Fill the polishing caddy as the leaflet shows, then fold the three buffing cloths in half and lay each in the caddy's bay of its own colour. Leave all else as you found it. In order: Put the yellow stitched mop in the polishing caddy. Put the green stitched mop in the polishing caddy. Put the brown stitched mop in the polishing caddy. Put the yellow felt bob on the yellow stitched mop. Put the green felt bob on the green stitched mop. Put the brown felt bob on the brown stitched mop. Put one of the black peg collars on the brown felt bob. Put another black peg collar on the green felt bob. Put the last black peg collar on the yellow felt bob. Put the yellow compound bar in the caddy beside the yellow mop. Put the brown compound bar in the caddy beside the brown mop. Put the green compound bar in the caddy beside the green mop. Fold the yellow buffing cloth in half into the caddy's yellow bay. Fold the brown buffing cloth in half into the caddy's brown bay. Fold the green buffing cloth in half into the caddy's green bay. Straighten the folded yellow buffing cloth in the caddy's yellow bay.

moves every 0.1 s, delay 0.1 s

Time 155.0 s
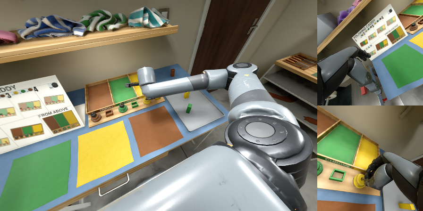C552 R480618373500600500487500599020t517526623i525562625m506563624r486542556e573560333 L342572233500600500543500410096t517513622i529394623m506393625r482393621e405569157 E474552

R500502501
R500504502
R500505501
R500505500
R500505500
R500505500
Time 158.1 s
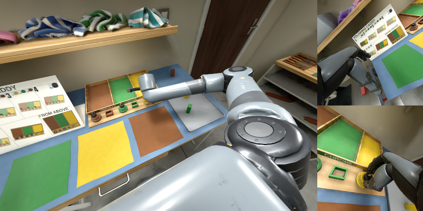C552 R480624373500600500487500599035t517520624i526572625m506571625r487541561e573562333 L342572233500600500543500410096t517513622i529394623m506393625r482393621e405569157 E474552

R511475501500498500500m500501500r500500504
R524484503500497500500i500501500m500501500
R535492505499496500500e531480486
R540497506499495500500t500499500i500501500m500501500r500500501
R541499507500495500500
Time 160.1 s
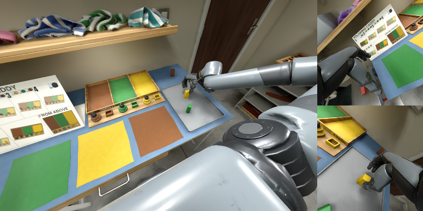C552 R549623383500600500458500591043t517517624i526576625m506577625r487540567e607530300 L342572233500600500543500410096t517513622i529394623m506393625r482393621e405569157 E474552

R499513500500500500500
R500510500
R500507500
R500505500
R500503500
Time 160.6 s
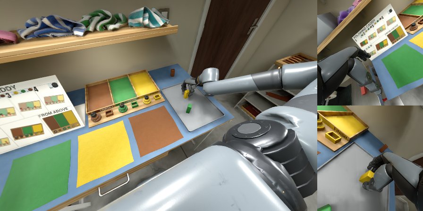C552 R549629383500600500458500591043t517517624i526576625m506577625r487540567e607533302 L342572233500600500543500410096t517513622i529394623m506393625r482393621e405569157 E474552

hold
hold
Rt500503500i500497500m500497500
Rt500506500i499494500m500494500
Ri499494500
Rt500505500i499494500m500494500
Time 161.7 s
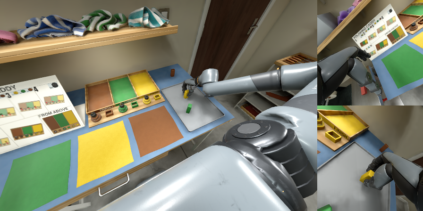C552 R549629383500600500458500591021t517526624i525563625m506564625r487540567e607534302 L342572233500600500543500410096t517513622i529394623m506393625r482393621e405569157 E474552

R501500499t500501499i500497499m500498499
Rt501507498i500495498m500497498r500500499
Rt501514496i499493497m500495497r500500497
Rt502518495i499492497m500493497
Rr500500497
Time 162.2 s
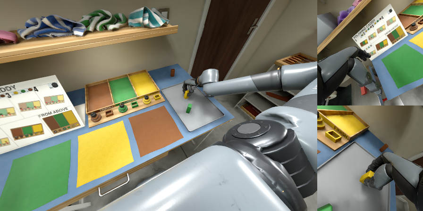C552 R549629383500600500458500591018t516527623i525560625m506561625r487540565e607533301 L342572233500600500543500410096t517513622i529394623m506393625r482393621e405569157 E474552

Ri499491497m500493497r500500497
Rr500500497
Rr500500497
R500499500
R500494500r500501497
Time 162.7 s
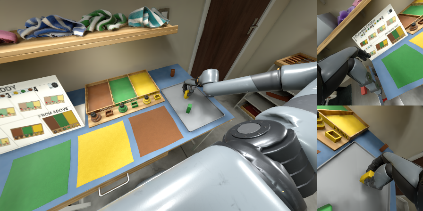C552 R549629383500600500458500591017t517527623i525560625m506561625r487540561e607533301 L342572233500600500543500410096t517513622i529394623m506393625r482393621e405569157 E474552

R499488500
R498480500
R495475499r500501498
R485479498
R474487498
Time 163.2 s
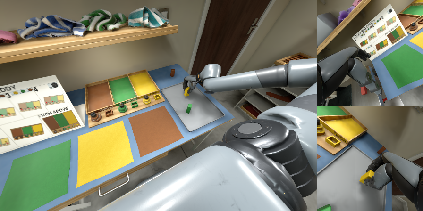C552 R548621383500600500458500591017t517527623i525560625m506561625r487542557e607529299 L342572233500600500543500410096t517513622i529394623m506393625r482393621e405569157 E474552

R466494498
R462498497
R460499497
R460500497e490518521
R459500497e488517522
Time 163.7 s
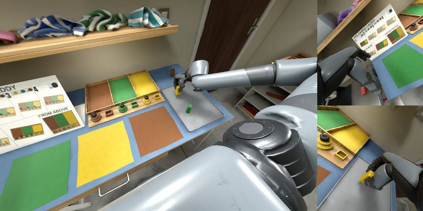C552 R528618382500600500459500591017t517527623i525560625m506561625r486542556e604538308 L342572233500600500543500410096t517513622i529394623m506393625r482393621e405569157 E474552

R459500497e486518522
R460500496e483520522
R461500497e483519521
R464500498e481516520
R468502499e481516519
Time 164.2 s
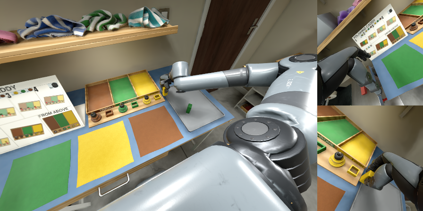C552 R506619380500600500458500591017t517527623i525560625m506561625r486542556e595548320 L342572233500600500543500410096t517513622i529394623m506393625r482393621e405569157 E474552

R477504502
R485505504
R493503503
R498501501
hold
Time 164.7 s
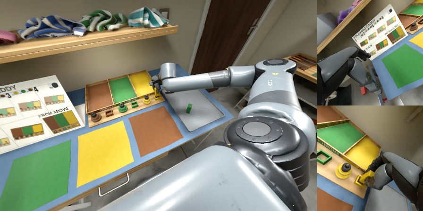C552 R497621381500600500458500591017t517527623i525560625m506561625r487542556e589552324 L342572233500600500543500410096t517513622i529394623m506393625r482393621e405569157 E474552

hold
hold
R500501499500501500500
R500503499500503500500
R500504499
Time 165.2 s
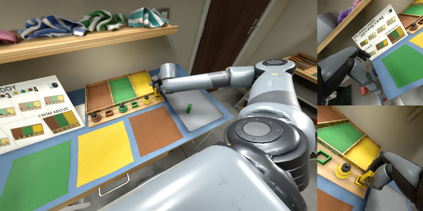C552 R497621381500600500460500592017t517527623i525560625m506561625r487542556e589553324 L342572233500600500543500410096t517513622i529394623m506393625r482393621e405569157 E474552

R500504499
R500505499
R500505500
R500504500
R500503500
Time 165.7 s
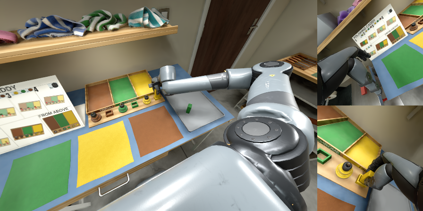C552 R497624381500600500461500592017t517527623i525560625m506561625r486542556e589554324 L342572233500600500543500410096t517513622i529394623m506393625r482393621e405569157 E474552

R500504500
R500504500
R500504500
R501504500
R501504500
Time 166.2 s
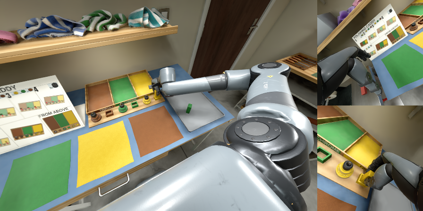C552 R497626381500600500461500592017t517527623i525560625m506561625r487542556e589556324 L342572233500600500543500410096t517513622i529394623m506393625r482393621e405569157 E474552

R500504500
R500505500
R500505500
hold
hold
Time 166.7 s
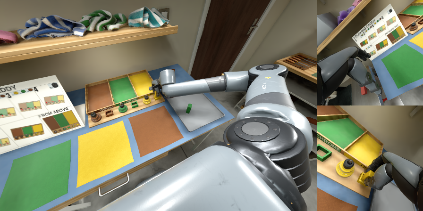C552 R497628381500600500461500592017t517527623i525560625m506561624r486542556e588557325 L342572233500600500543500410096t517513622i529394623m506393625r482393621e405569157 E474552

Rt502513497i499492498m500494498r500501500
Rt501505499i500497499m500498499r500501500
R500499500t500499500i500501500m500501500r500499500
Rt500499500r500499500
Rt500499500i500502500m500502500
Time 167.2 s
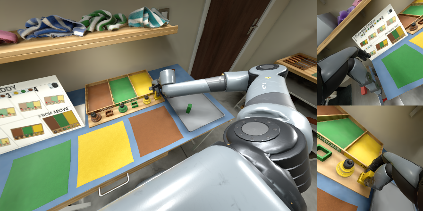C552 R497628381500600500461500592020t517526623i525561625m506562625r486542556e588557325 L342572233500600500543500410096t517513622i529394623m506393625r482393621e405569157 E474552

R500500500t500498500i500502500m500502500
Rt500495500i501506500m500506500r500500501
R500495499t500493500i501510500m500509500r500499505
R500489499t500496500m500507500r500498507
R501480501t501500500r500499507
R502474502t500502500i500501499r500500505
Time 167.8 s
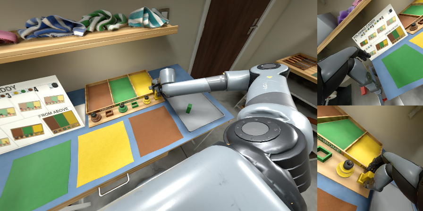C552 R497625381500600500461500592036t517519623i526572625m506572625r487540562e589554324 L342572233500600500543500410096t517513622i529394623m506393625r482393621e405569157 E474552

R508479511499501500500t500501500i500501499m500501500r500500503
R517490522499502499500i500501500r500500502
R523497530500503500500t500499500m500502500
R524500532500503500500t500498500i500502500m500502500r500500501e502494499
R525502533500503500500i500501500e500495500
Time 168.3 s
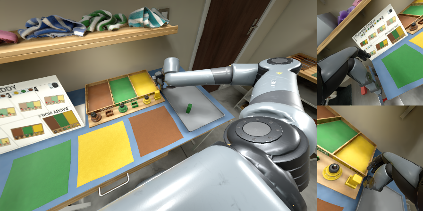C552 R504618389500600500463500593036t517521623i526573625m506573625r487540566e591551323 L342572233500600500543500410096t517513622i529394623m506393625r482393621e405569157 E474552

R524501533501503500500i500501500
R524501532500503500500t500499500i500501500m500501500
R525501532500503500500t500499500i500501500m500502500
R525501532501503500500t500498500i500501500
R524501532501503500500i500501500
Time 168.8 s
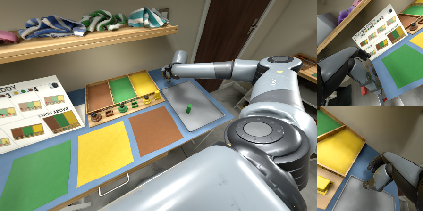C552 R519619409500600499469501595040t517519623i526575625m506576625r487540567e590550324 L342572233500600500543500410096t517513622i529394623m506393625r482393621e405569157 E474552

R523501532500503500500i500501500m500501500
R523500532500503500500i500501500
R518501534
R510501537501502500500
R504501540501503500500
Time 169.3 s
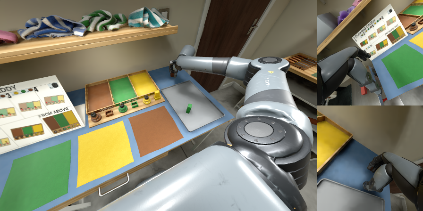C552 R530619427500600499473501596043t517517623i526576625m506577625r487540567e582554329 L342572233500600500543500410096t517513622i529394623m506393625r482393621e405569157 E474552

R501502541501503500500e460509519
R500503537501503499500
R500503533
R500508525500502500500
R499517515
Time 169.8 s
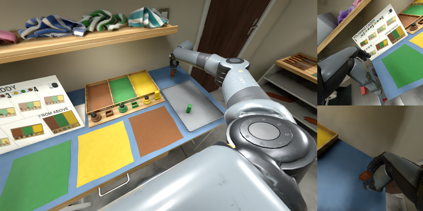C552 R531621445500600500478500597043t517517623i526576625m506577625r487540567e563558337 L342572233500600500543500410096t517513622i529394623m506393625r482393621e405569157 E474552

R499524506
R500522501501500499500
R500514499
hold
hold
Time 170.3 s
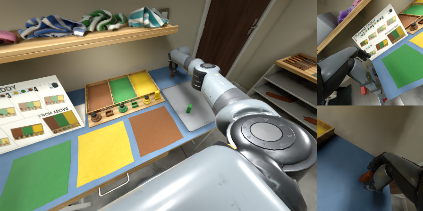C552 R531630449500600500479500598043t517517623i526576625m506577625r487540567e545564338 L342572233500600500543500410096t517513622i529394623m506393625r482393621e406569157 E474552

hold
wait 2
R501500500t500502500i500498500m500498500
Rt500505500i500495500m500494500e500496501
hold
Rt500504500i500495500m500494500
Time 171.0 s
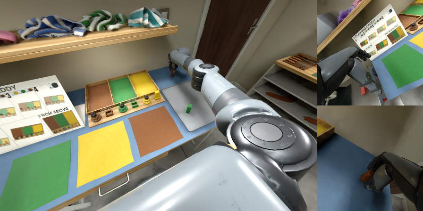C552 R531630449501600500479500598037t517520623i526573625m506573625r487540567e544563338 L342572233500600500543500410096t517513622i529394623m506393625r482393621e405569157 E474552

Rt500504500i500495500m500494500
Ri500495500m500494500
Rt500504500i500495500m500494500
Rt500504500i500495500m500494500
Rt500504500i500495500m500494500
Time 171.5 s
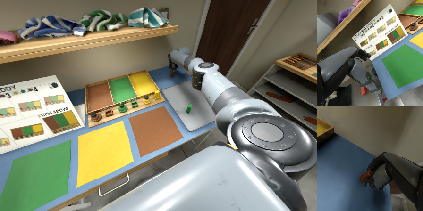C552 R531630449500600500479500598023t517525624i525566625m506564625r487540567e544563338 L342572233500600500543500410096t517513622i529394623m506393625r482393621e405569157 E474552

Rt500504500i499495500m500494500
Rt500501500i500499500m500498499
Rt501506498i500498499m500497498r500500499
Rt501513497i500495498m500495497r500500497
Rt501517495i499493497m500492496
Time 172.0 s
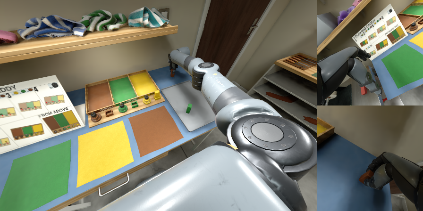C552 R531630449500600500479500598019t517527624i525563625m506561625r487540566e544563338 L342572233500600500543500410096t517513622i529394623m506393625r482393621e405569157 E474552

Rr500500497
Ri499492498m500492497r500500497
Rr500500497
Rr500500497
hold
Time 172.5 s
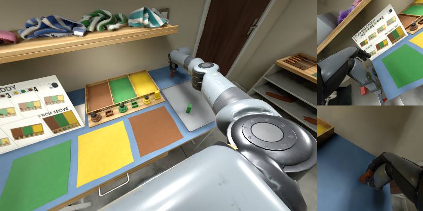C552 R531630449500600500479500598017t517528623i525562625m506561625r487540562e544563338 L342572233500600500543500410096t517513622i529394623m506393625r482393621e405569157 E474552

Rt502515496m500491496r500501497
R500495500
R500488500
R501482495r500501498
R503481486
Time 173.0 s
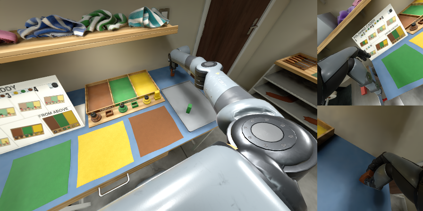C552 R531627449501600500479500598017t517528623i525562625m506561625r487541558e554559338 L342572233500600500543500410096t517513622i529394623m506393625r482393621e406569157 E474552

R505485474500499500500
R505489464500498501500
R504492458500497501500
R505493456500497500500
R503493457500497500500
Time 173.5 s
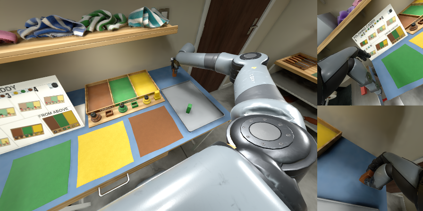C552 R533621434500600501477499597017t517528623i525562625m506561625r487542556e578551332 L342572233500600500543500410096t517513622i529394623m506393625r482393621e405569157 E474552

R500494457
R495495457499497501500
R490496458
R487497458499497500500
R485498459499497500500
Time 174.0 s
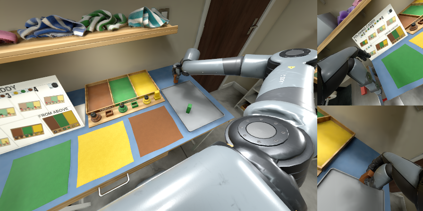C552 R532618411500600501472499596017t517528623i525562625m506561625r487542556e594543320 L342572233500600500543500410096t517513622i529394623m506393625r482393621e405569157 E474552

R484498459499497500500
R484498459499497500500
R485498459500497500500
R485498459500497500500
R484498460499497500500
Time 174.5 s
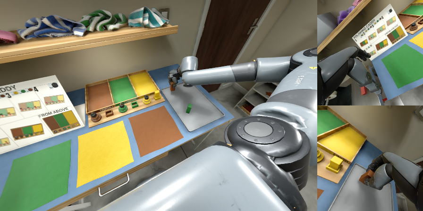C552 R523617386500600501467499594017t517528623i525562625m506561625r487542556e601538312 L342572233500600500543500410096t517513622i529394623m506393625r482393621e405569157 E474552

R483498461499497500500
R479499465e499497501
R473499470500499500500
R466499475500498500500
R462500480
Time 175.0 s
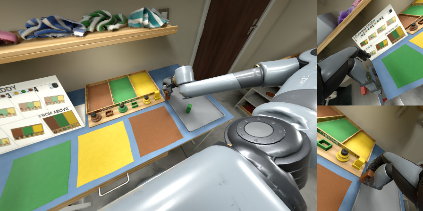C552 R511616367500600501464499593017t517528623i525562625m506561625r487542556e599539314 L342572233500600500543500410096t517513622i529394623m506393625r482393621e405569157 E474552

R460500482499499500500
R460500482
R460499482500499500500e473517524
R460499482e469515524
R461500482500499500500e466515522
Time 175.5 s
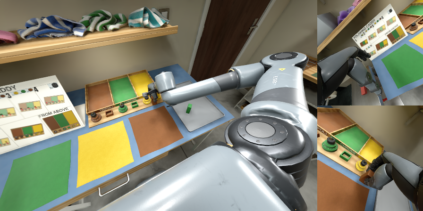C552 R489616357500600500462500592017t517528623i525562625m506561625r487542556e585549327 L342572233500600500543500410096t517513622i529394623m506393625r482393621e405569157 E474552

R460500482e464515520
R460499482500499500500
R460500482
R460500482500499501500
R460500481
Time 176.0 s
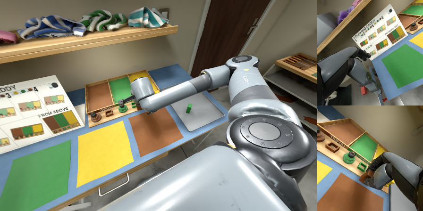C552 R467616347500600500461500592017t517528623i525562625m506561625r487542556e565557336 L342572233500600500543500410096t517513622i529394623m506393625r482393621e405569157 E474552

R461499482500499500500e459506508
R461499482
R461500485500499500500
R460501489
R461502499
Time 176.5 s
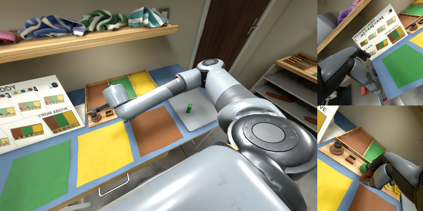C552 R445616339500600500459500591017t517528623i525562625m506561625r487542556e541561338 L342572233500600500543500410096t517513622i529394623m506393625r482393621e405569157 E474552

R462503510m500492497r500501500e466500496
R465505516e470500495
R469506518e474502494
R476507515e480501495
R483506511
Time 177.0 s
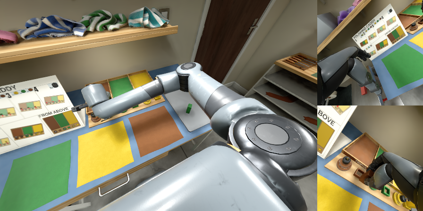C552 R426619345501600500459500591017t517528623i525562625m506561625r486543556e525562335 L342572233500600500543500410096t517513622i529394623m506393625r482393621e406570157 E474552

R491505507
hold
hold
hold
R500500500500497501500
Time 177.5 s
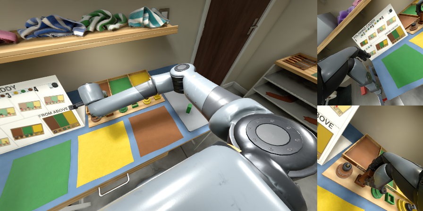C552 R422621347500600500459500591017t517528623i525562625m506561625r486543556e523563335 L342572233500600500543500410096t517513622i529394623m506393625r482393621e405569157 E474552

R500501502500494501500
R501503502500494500500
R501504501
R500504500
R500504500
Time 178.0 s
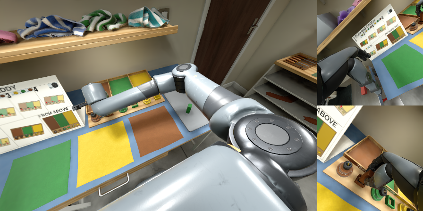C552 R422622347500600500453500588017t517528623i525562625m506561625r486543556e525563335 L342572233500600500543500410096t517513622i529394623m506393625r482393621e405569157 E474552

R500504500
R500504500
R500504500
R500504500
R500504500
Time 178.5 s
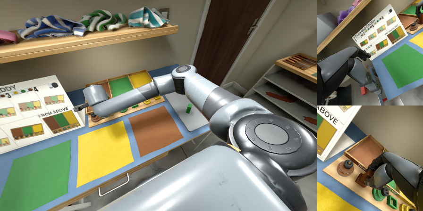C552 R422625347500600500453500588017t517528623i525562625m506561625r486543556e525564335 L342572233500600500543500410096t517513622i529394623m506393625r482393621e405569157 E474552

R501504500
R501504500
R500504500
R500504500
R500504500
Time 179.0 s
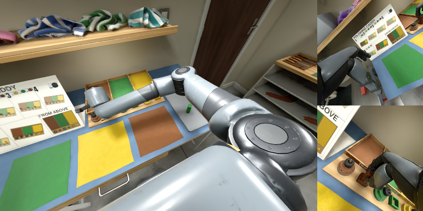C552 R422627347500600500453500588017t517528623i525562625m506561625r486543556e525566334 L342572233500600500543500410096t517513622i529394623m506393625r482393621e405569157 E474552

R500503500
hold
hold
Rm500493497
Rt501507499i500496499m500496499
R500500500t500499500i500501500m500500501
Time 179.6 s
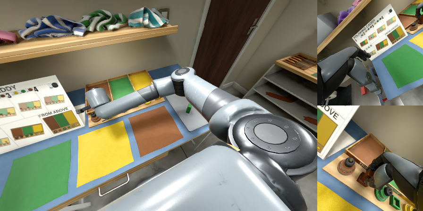C552 R422628348500600500453500588017t517528623i525562625m506561625r486543556e524566334 L342572233500600500543500410096t517513622i529394623m506393625r482393621e405569157 E474552

Rm500501500
Rt500499500i500502500m500502500
Rt500499500i500502500m500502499
Rt500497500i500503500m500504500
Rt500493500i501508500m500510500r500498504
R500494500t500495500m500509500r500499505
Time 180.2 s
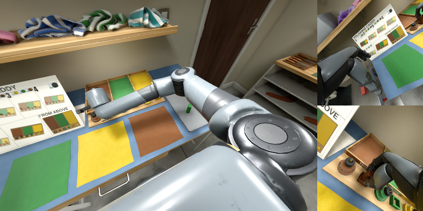C552 R422628347500600500453500588027t517523624i525567625m506567625r486542557e525566334 L342572233500600500543500410096t517513622i529394623m506393625r482393621e405569157 E474552

R501486500t500498500r500499505
R501477500r500499506
R502470501e502484504
R514475502500498500500r500499504e515485507
R530487504500495500500i500501500e533491509
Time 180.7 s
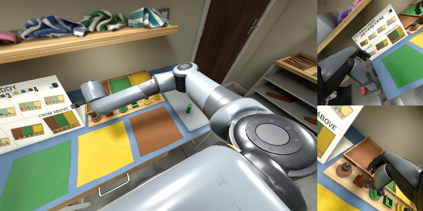C552 R425617348500600500452499588035t517521624i526572625m506573625r487540565e528561337 L342572233500600500543500410096t517513622i529394623m506393625r482393621e406569157 E474552

R541496505500494500500t500499500e544495508
R545498506500493500500i500501500m500501500e548495505
R545499506499493500500i500501500e549493502
R544500506499493499500e549493498
R543500506500492499500t500499500i500501500m500501500e547490495
